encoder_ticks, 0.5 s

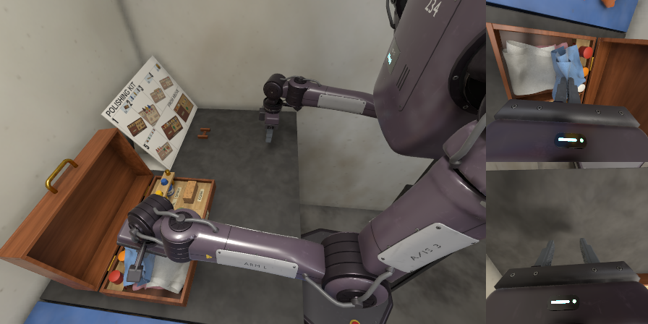R joints -16 -4 10 110 1 -89 -21, 383 -274 889, 8 1 -100, -16 99 -1, 50. L joints 17 10 -2 79 -18 -70 -65, 623 264 930, 42 5 -91, 90 8 42, 3. Torso joints 886. Base. Camera 301 431 1508, 18 -65 -74, -98 -21 -5
1870,1998,2165,3301,2056,1034,1810,50,2240,2157,2024,2948,1842,1257,1308,3,886,0,0,2048

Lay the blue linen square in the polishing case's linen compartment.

1871,1998,2165,3300,2056,1035,1810,50,2196,2157,2017,2967,1872,1280,1292,0,886,0,0,2048
